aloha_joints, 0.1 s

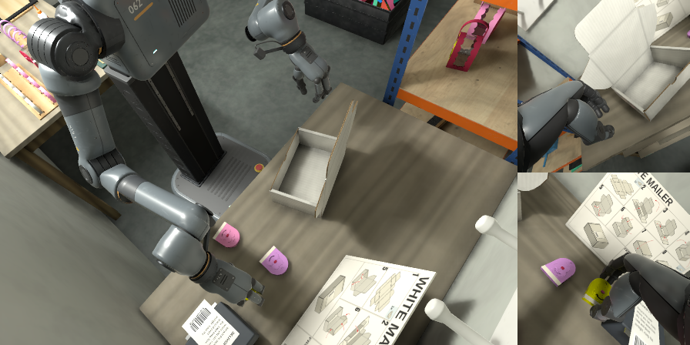R joints 0 25 4 104 27 -68 -1, 543 -388 75, -1 0 -100, 100 6 -1, 54, tips 17 11 124, 27 82 125, 6 82 125, -13 41 61. L joints 17 63 -55 142 11 -77 74, 427 133 154, 0 -1 -100, -100 7 -1, 25, tips 17 -26 123, 25 -68 124, 6 -67 125, -13 -40 67. Torso joints 687. Base. Camera 741 -409 869, -37 32 -87, 82 55 -15
[0.302, 1.107, -0.957, 2.479, 0.201, -1.343, 1.288, 0.27, 0.017, -0.026, 0.123, 0.025, -0.068, 0.124, 0.006, -0.067, 0.125, -0.013, -0.040, 0.067, 0.007, 0.442, 0.077, 1.813, 0.468, -1.191, -0.025, 0.56, 0.017, 0.011, 0.124, 0.027, 0.082, 0.125, 0.006, 0.082, 0.125, -0.013, 0.041, 0.061, 0.687, 0.000, 0.000, 0.000]

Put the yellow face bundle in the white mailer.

[0.302, 1.107, -0.956, 2.479, 0.201, -1.343, 1.288, 0.26, 0.017, -0.026, 0.123, 0.026, -0.068, 0.124, 0.006, -0.067, 0.124, -0.013, -0.040, 0.067, 0.016, 0.461, 0.069, 1.869, 0.512, -1.245, -0.051, 0.40, 0.017, 0.015, 0.124, 0.027, 0.081, 0.125, 0.006, 0.079, 0.124, -0.013, 0.041, 0.062, 0.687, 0.000, 0.000, 0.000]
